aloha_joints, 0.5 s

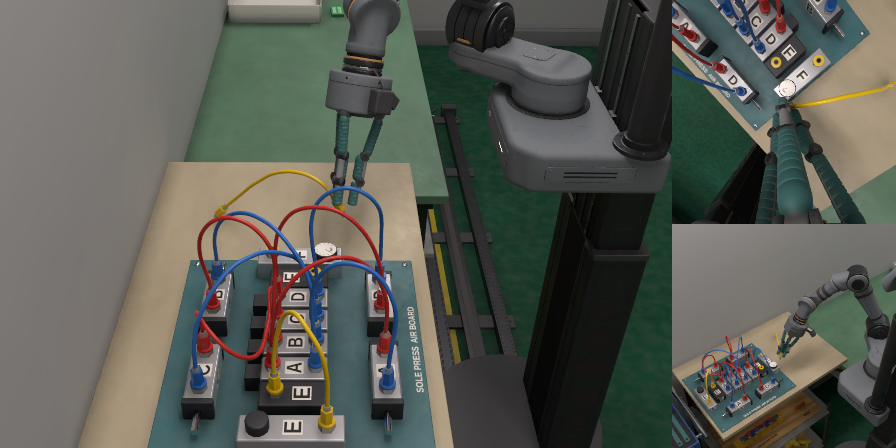R joints 38 -86 20 115 15 28 -70, 440 258 136, 14 39 -91, 99 1 16, 19. Torso joints 859. Base. Camera 450 1322 853, 0 -81 -59, -100 -1 1
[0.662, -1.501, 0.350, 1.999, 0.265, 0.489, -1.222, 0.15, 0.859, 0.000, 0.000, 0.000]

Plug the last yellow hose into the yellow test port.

[0.603, -1.716, 0.474, 1.926, -0.873, 0.367, -0.126, 0.00, 0.859, 0.000, 0.000, 0.000]
